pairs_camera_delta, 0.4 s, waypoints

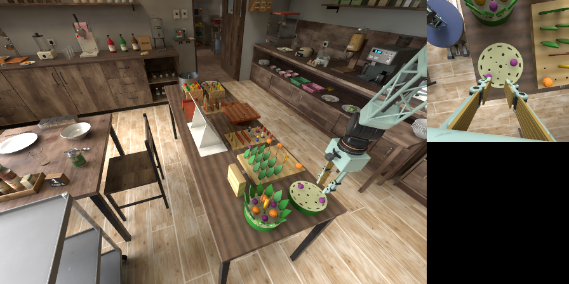R 528 203 823, 1 76 65, -4 -65 76, 41. Base. Camera 788, 0 -77 -64

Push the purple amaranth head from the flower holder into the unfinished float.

position x=-1 y=+3 z=+2 rotation rx=-0.6 ry=-1.6 rz=-0.7 | base forward=+0 left=+0 turn_left=+0.0
